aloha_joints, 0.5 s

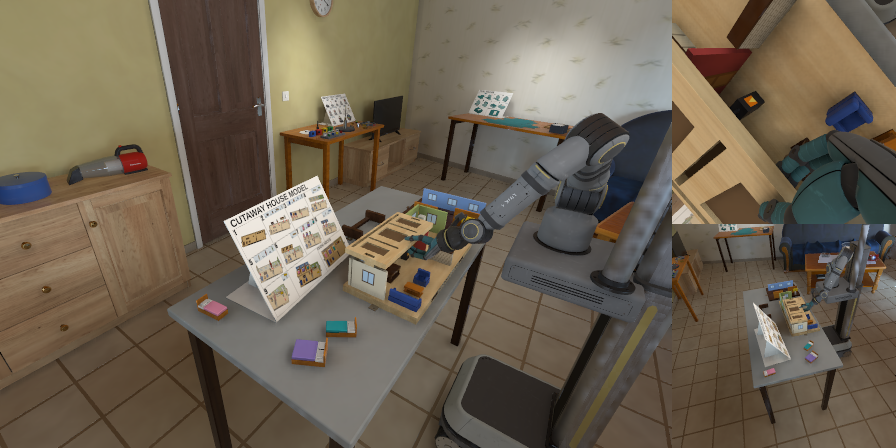R joints -91 42 -39 123 -93 22 -28, 438 253 124, 100 1 -1, -1 -5 -100, 10, tips 14 28 104, 21 51 105, 8 50 105. Torso joints 577. Base. Camera 112 1105 637, 51 -73 -46, -81 -58 2
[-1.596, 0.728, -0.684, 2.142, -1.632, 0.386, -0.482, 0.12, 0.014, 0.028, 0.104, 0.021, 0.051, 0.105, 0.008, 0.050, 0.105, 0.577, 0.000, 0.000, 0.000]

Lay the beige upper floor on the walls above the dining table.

[-1.590, 0.765, -0.672, 2.134, -1.673, 0.386, -0.416, 0.00, 0.015, 0.056, 0.090, 0.018, 0.039, 0.100, 0.004, 0.037, 0.099, 0.577, 0.000, 0.000, 0.000]
